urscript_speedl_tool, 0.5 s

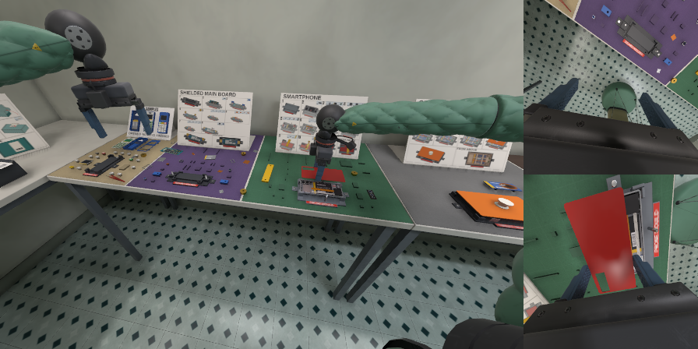R 219 410 546, 0 100 1, -18 1 -98, 75. L -386 208 464, 0 100 0, 98 0 17, 110. Base. Camera 486, 0 62 79, 100 0 0

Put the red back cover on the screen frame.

speedl(in_tool([0.001, 0.056, 0.064, 0.00, 0.00, 0.00]), a=5) # right
rq_move(86) # right
speedl(in_tool([0.001, 0.000, 0.000, 0.00, 0.00, 0.00]), a=5) # left
rq_move(0) # left
set_base([0.000, 0.000, 0.000])
